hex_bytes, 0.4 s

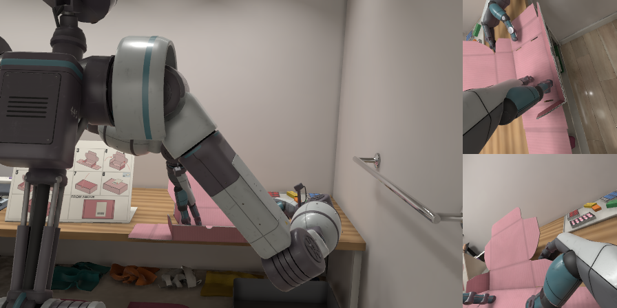R 94 496 1537, -90 43 2, 1 -2 100, 84, tips 22 7 154, 30 110 155, 6 113 154. L -200 470 1427, -61 79 4, -72 -53 -45, 59, tips 89 -108 107, 47 -180 115, 8 -194 121. Base. Camera 1329, 1 17 98, 100 -3 0

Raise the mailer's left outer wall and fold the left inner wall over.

893725901A047C36863E680080080080080080080080080080080080080080080083D8008008007F17F7801800800800800800800
